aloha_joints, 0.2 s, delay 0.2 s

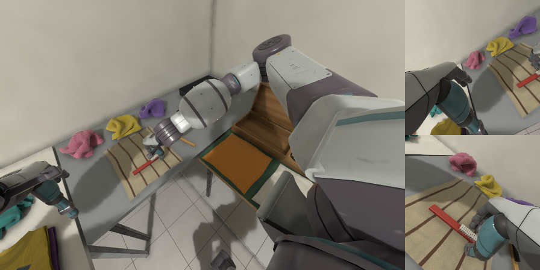R joints 115 54 -119 125 31 -56 86, 624 -165 825, 0 1 -100, 99 16 0, 40, tips 21 28 153, 30 89 154, 5 88 154. L joints 82 50 -57 140 43 -101 72, 561 128 1006, 1 0 -100, -100 0 -1, 119, tips 22 14 152, 30 -130 154, 6 -130 154. Torso joints 451. Base. Head -45 48. Camera 186 -56 1406, 47 -47 -74, -71 -71 0
[1.436, 0.876, -0.998, 2.451, 0.747, -1.757, 1.259, 1.00, 0.022, 0.014, 0.152, 0.030, -0.130, 0.154, 0.006, -0.130, 0.154, 2.016, 0.950, -2.075, 2.181, 0.540, -0.985, 1.495, 0.34, 0.021, 0.028, 0.153, 0.030, 0.089, 0.154, 0.005, 0.088, 0.154, 0.451, 0.000, 0.000, 0.000, -0.784, 0.839]

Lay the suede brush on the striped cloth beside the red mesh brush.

[1.434, 0.877, -0.999, 2.451, 0.745, -1.755, 1.259, 1.00, 0.022, 0.014, 0.152, 0.030, -0.130, 0.154, 0.006, -0.130, 0.154, 2.064, 0.954, -2.074, 2.205, 0.587, -1.024, 1.505, 0.34, 0.022, 0.028, 0.153, 0.030, 0.088, 0.154, 0.005, 0.088, 0.154, 0.452, 0.000, 0.000, 0.000, -0.783, 0.839]
